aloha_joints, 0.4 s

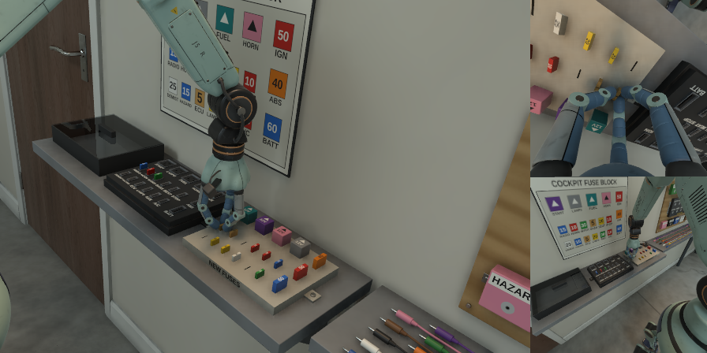R joints 31 34 104 7 36 -111, 407 -260 34, 0 0 -100, 27 96 0, 7, tips 0 -12 147, 11 6 147, -8 6 147. Torso joints 284. Base. Camera -297 -698 552, 80 40 -44, 49 -86 11
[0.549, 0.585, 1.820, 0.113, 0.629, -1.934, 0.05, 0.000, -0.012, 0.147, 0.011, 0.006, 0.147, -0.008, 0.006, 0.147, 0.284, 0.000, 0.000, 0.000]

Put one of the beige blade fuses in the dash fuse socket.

[0.548, 0.581, 1.820, 0.113, 0.633, -1.932, 0.30, 0.000, 0.022, 0.120, -0.028, -0.016, 0.106, 0.030, -0.018, 0.105, 0.284, 0.000, 0.000, 0.000]
